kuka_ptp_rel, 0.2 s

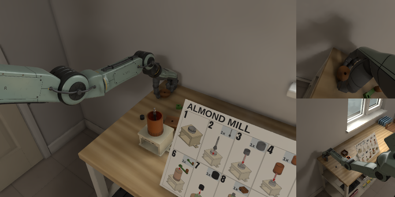R joints 11 51 34 -7 -48 12, 864 -157 19, 0 0 -100, 94 -35 0, 56, tips 20 17 149, 30 93 150, 8 93 150, -13 48 79. Torso joints 673. Camera 24 -589 727, 66 42 -62, 49 -87 -6

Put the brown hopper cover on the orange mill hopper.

PTP_REL {A1 0.00, A2 0.06, A3 -0.14, A4 -0.01, A5 0.07, A6 0.01}
GRIP(48.7)
SET_index({index_x 0.0, index_y -3.5, index_z 0.0})
SET_middle({middle_x 0.0, middle_y -1.1, middle_z 0.0})
